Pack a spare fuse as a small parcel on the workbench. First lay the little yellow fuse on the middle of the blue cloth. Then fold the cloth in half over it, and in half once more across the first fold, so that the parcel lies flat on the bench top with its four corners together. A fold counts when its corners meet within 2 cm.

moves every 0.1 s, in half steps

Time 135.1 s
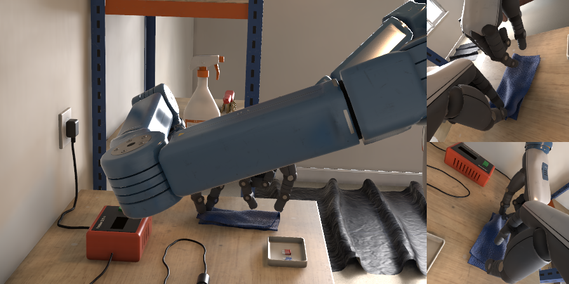C514 R534629642500600500402500520020t521537677i522596678m509561605r486557594l470555585e641516699 L499633647500600500422500438000t522442676i523422678m509436589r486439580l468440573e477578522

Le500496508
hold
hold
hold
Lt501482493i503518493
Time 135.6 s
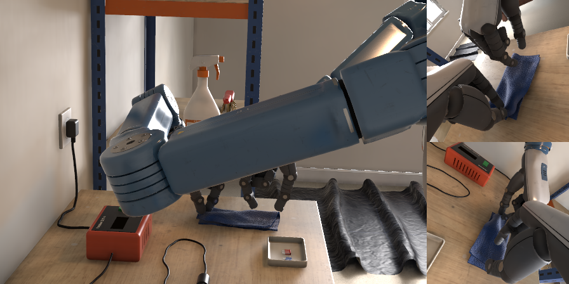C514 R534629642500600500402500520020t521537677i522596678m509561605r486557594l469555585e641516699 L499633647500600500422500438000t522442676i523422678m509436589r486439580l468440573e477577522

R506498498 L506498498t503467485i506532484m500501502r500501501l501501501
R510496498500498500500 L508500496t506454475i510545474m500501501r500500501
R514496499 L510502494
R514496499500498502500 L510500496t503469485i506531484m500500503r500501502l501501502
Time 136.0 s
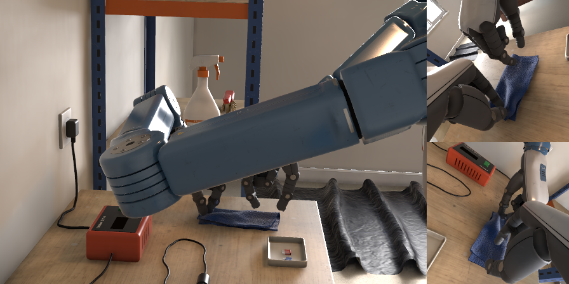C514 R535629642500600500402500519020t521537677i522596678m509561605r486557594l469555585e642515700 L500634646500600500422500438000t523441676i523423677m509437591r486439581l469441574e477577521

R512496497500498502500 L510500496t500496496i501505496m500504506r500502506l502504504
R508496498 Lt499517501i498486501m499501508r500503511l501502506
L504500498t499520502i498484501l500501505
R504498500 Lt499521502i498482502m500500504r500501507l500500503
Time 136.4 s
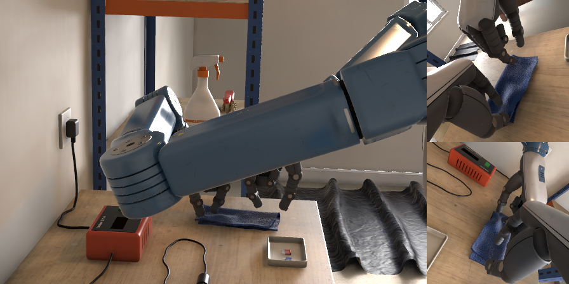C514 R536629641499600500402499518020t521537677i522596678m509561605r486557594l469555585e644516700 L501634646500600500422500438012t521457677i522410678m509438599r486443592l469444580e477577521

Lt499508501i499493501m500500503l500500502
Lt500501500i500499500m500500503l501500502
Lt500498500i500502500m500500503l501500503
Lm500500503
Lt500499500m500500503l500500502
hold
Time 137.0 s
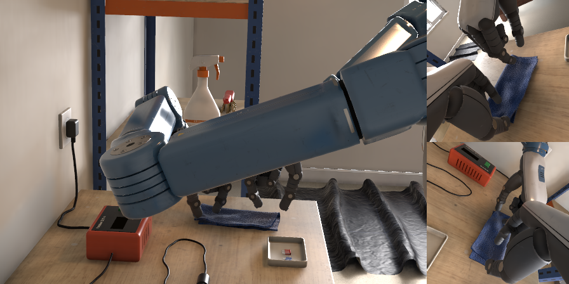C514 R537629641500600500402500519020t521537677i522596678m509561605r486557594l469555585e644516700 L501634646500600500422500438016t521460677i522406678m509439605r486443594l469444584e477577521

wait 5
L504496498
L504492498
L502486500
L500478500
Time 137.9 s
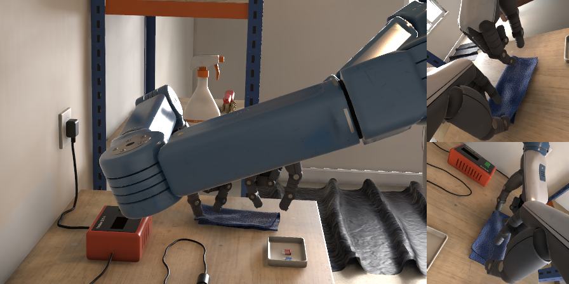C514 R537629641500600500402500519020t521537677i522596678m509561605r486557594l469555585e644516700 L501633646500600500422500438016t521460677i522406678m509439605r486443594l469444584e477577521

L500470496
L496462490500496500500
L487456473500488500500
R502498498 L478450455500482500500
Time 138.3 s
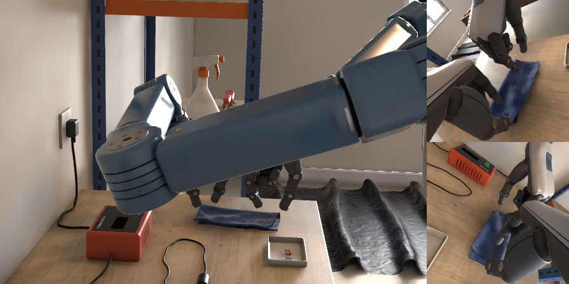C514 R537629642500600500402500518020t521537677i522596678m509561605r486557594l469555585e644516700 L500627644500600500423500436016t521460677i522406678m509439605r486443594l469444584e475574517

L467444437500474500500
L461442424500468500500e488464411
L457444418500468500500e492462404
R502498500 L458450416500468500500e498462404
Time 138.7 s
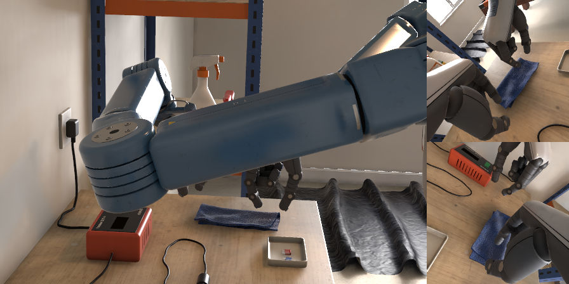C514 R536629641500600500402500519020t521537677i522596678m509561605r486557594l469555585e644516700 L491614628499600501440500420016t521460677i522406678m509439605r486443594l469444584e473567497

R500498500 L456458414500468500500e504462404
L454462414500470498500
R500498500 L456468416498472498500
R500498502 L459472422498474500500
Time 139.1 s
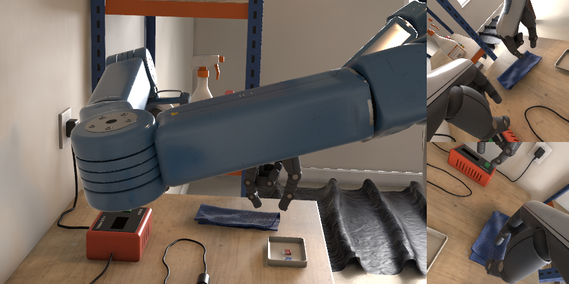C514 R536629641500600500402500519020t521537677i522596678m509561605r486557594l469555585e644516700 L480607610500600501460501408016t521460677i522406678m509439605r486443594l469444584e474558475

R500498502 L470478441498480500500
L482484461498486500500
R502500500 L493492484
hold
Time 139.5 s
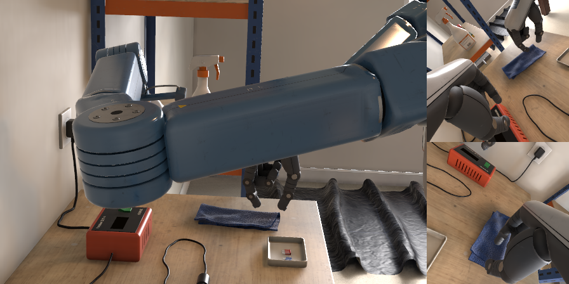C514 R536629641500600500402500519020t521537677i522596678m509561605r486557594l469555585e644516700 L475604601500600501471500404016t521460677i522406678m509439605r486443594l469444584e477553465

hold
hold
hold
L504496498
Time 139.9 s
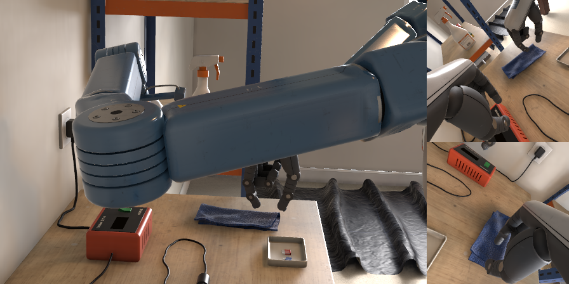C514 R535629642500600500402500518020t521537677i522596678m509561605r486557594l469555585e644516700 L475604601500600500470500404016t521460677i522406678m509439605r486443594l469444584e477554465

R504496498 L504496498
L504494498
hold
hold
